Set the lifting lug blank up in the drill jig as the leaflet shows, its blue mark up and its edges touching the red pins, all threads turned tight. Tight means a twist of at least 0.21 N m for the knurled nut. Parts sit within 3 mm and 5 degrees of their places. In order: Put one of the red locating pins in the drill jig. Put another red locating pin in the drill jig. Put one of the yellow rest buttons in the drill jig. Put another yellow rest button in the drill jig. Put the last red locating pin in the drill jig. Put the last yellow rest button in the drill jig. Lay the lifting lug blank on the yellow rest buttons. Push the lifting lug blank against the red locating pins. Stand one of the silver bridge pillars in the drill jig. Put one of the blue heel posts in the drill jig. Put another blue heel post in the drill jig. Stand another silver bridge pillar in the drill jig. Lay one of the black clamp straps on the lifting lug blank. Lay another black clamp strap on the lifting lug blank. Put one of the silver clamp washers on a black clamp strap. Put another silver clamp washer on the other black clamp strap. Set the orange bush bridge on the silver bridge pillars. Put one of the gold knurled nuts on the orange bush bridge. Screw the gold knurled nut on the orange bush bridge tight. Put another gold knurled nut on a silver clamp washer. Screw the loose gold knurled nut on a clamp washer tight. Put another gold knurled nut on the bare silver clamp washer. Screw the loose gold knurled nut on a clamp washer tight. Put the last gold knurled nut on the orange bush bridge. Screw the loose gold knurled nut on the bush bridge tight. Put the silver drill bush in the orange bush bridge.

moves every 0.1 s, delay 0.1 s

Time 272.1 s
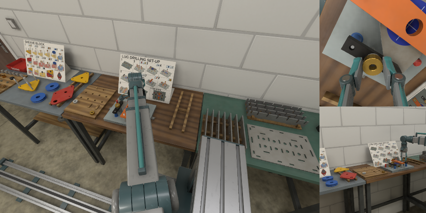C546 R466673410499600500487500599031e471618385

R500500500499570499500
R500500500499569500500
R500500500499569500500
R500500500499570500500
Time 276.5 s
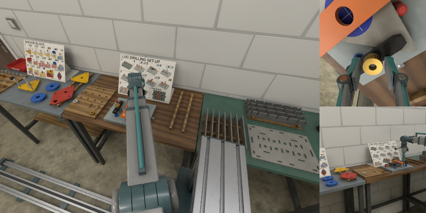C546 R466673410499600500564500577037e471618385

R500500500500431500500
R500500500500430500500
R500500500500430501500
R500500500500430501500
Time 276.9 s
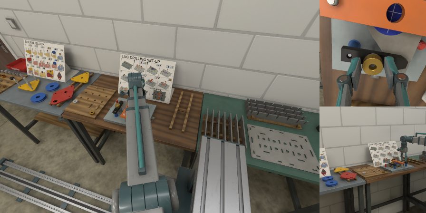C546 R466673410500600500485500599037e470618385

R500500500501431500500
R500500500501431500500
R500500499501430500500
R500500500500437500486
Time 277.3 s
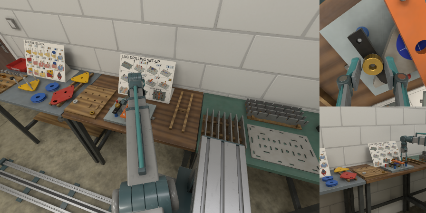C546 R466673410500600500423500564037e470618385

R500500500500475500500
R500500500500518500500
R500500500500550500500
R500500500500562500500
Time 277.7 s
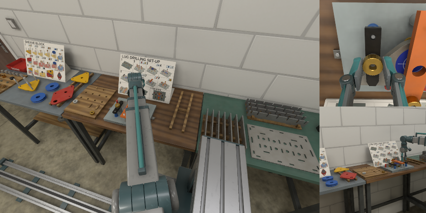C546 R466673410500600500405500530031e470618385

R500500500500565500500
R500500500499565500490
R500500500499565500500
R500500500499565500500
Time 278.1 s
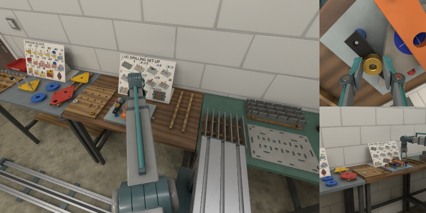C546 R466673410499600500459500591031e471618385

R500500500499565500500
R500500500499565500500
R500500500499565500500
R500500500499565500500
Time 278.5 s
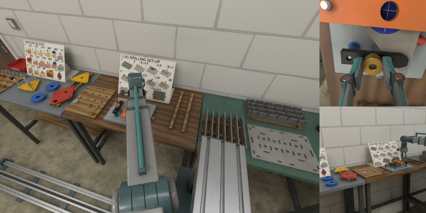C546 R466673410499600500526500597030e471618385

R500500500499565500500
R500500500499565500500
R500500500499565500500
R500500500499565500500
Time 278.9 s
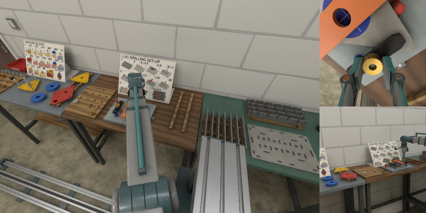C546 R466673410499600500586501550030e471618385

R500500500499565500500
R500500500499565500500
R500500500500565500500
R500500500500565499500
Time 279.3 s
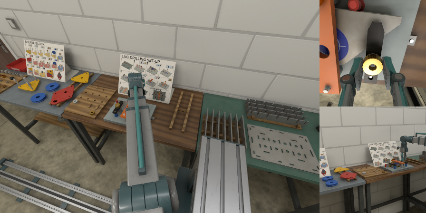C546 R466673410499600500597501475030e471618385

R500500500499565499500
R500500500499565500500
R500500500499565500500
R500500500499565500500
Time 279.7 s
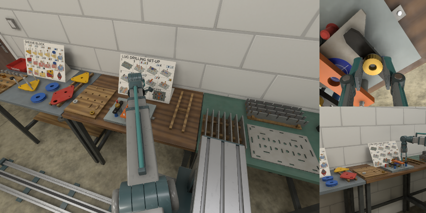C546 R466673410499600500551500414030e471618385

R500500500499565499500
R500500500499565500500
R500500500499565500500
R500500500499566500500
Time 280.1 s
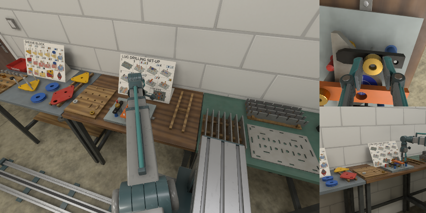C546 R466674410500600500476500403030e471618385

R500500500499566500500
R500500500499562500500
R500500500500543500500
R500500500500522500500
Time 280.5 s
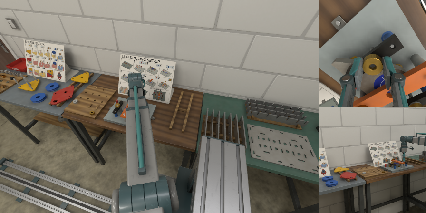C546 R466674410500600500411499454030e471618385

hold
R500500500500502500500
hold
hold
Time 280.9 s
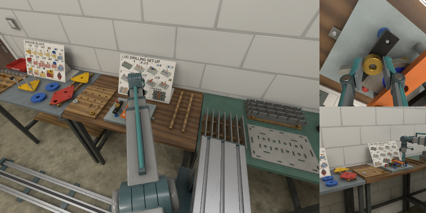C546 R466674410500600500406500465030e470618385

R500500500500477500510
R500500500500453500506
R500500500500436500500
R500500500500432500500
